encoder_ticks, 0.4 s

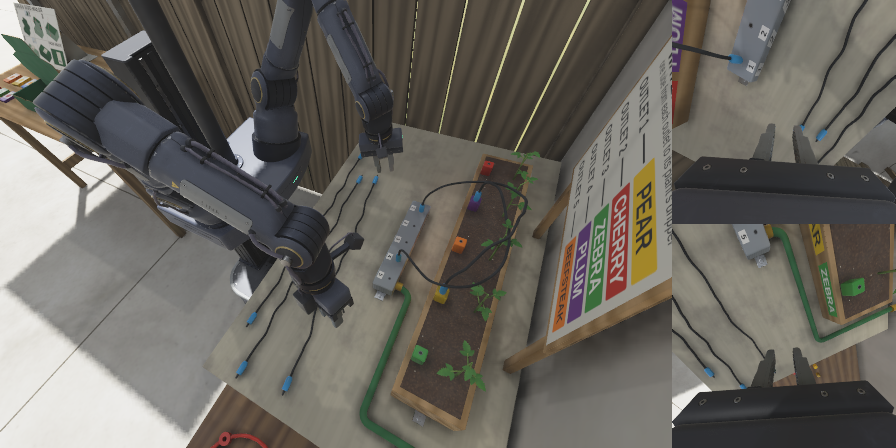R joints -5 28 -11 92 -27 52 -64, 525 -299 190, 16 -12 -98, 94 -28 19, 25. L joints -23 31 -13 112 -32 42 -30, 438 166 126, 10 11 -99, -91 -40 -14, 25. Torso joints 527. Base. Camera 679 -437 769, -35 46 -81, 87 48 -10
1990,2362,1924,3093,1745,2639,1322,25,1788,2398,1904,3322,1684,2523,1704,25,527,0,0,2048

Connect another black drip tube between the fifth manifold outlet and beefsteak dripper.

1918,2429,1815,3170,1575,2580,1376,25,1697,2517,1870,3294,1610,2625,1768,25,527,0,0,2048
